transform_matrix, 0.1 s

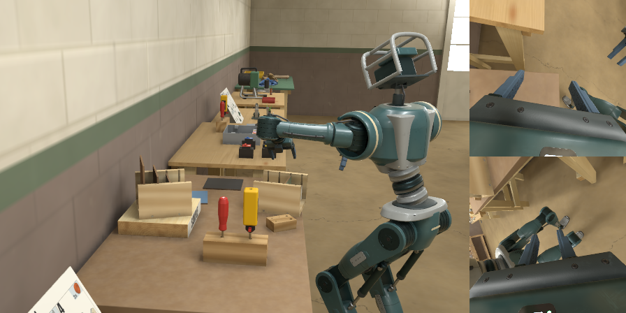R 377 -148 57, -25 61 -75, 60 -51 -61, 36. L 505 122 120, 26 -56 -79, -82 -56 13, 90. Base. Camera -1004 1666 680, 74 -62 -25, -64 -77 1
right matrix: 0.760 0.601 -0.245 0.377 0.603 -0.513 0.611 -0.148 0.242 -0.613 -0.752 0.057; gripper: 0.036
left matrix: 0.513 -0.819 0.256 0.505 -0.610 -0.558 -0.563 0.122 0.604 0.132 -0.786 0.120; gripper: 0.090
base: 0.000 0.000 0.000

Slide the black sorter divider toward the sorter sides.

right matrix: 0.876 0.399 -0.270 0.364 0.445 -0.454 0.772 -0.106 0.185 -0.796 -0.576 0.057
left matrix: 0.696 -0.627 0.349 0.533 -0.495 -0.772 -0.400 0.172 0.520 0.106 -0.848 0.112
